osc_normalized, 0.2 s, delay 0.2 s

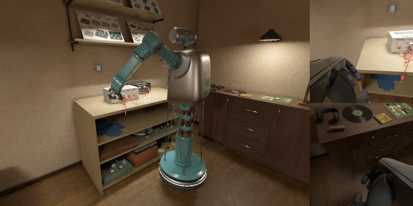R 151 -678 1027, 59 -17 -79, -78 -37 -50, 13, tips 17 27 107, 18 67 108, 6 44 75. L 314 525 987, 12 -55 -82, -98 -20 -1, 13, tips 17 -27 106, 18 -67 108, 6 -43 74. Base. Camera -448 1258 1276, 51 -81 -29, -85 -53 1

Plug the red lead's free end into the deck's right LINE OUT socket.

[0.000, 0.000, 0.000, 0.000, 0.000, 0.000, 0.73, 0.000, 0.000, 0.000, 0.000, 0.000, 0.000, 0.000, 0.000, 0.000, -0.024, -0.250, -0.144, 0.065, -0.071, -0.433, 0.73, 0.000, 0.000, 0.000, 0.000, 0.000, 0.000, 0.000, 0.000, 0.000, 0.000, 0.000, 0.000]
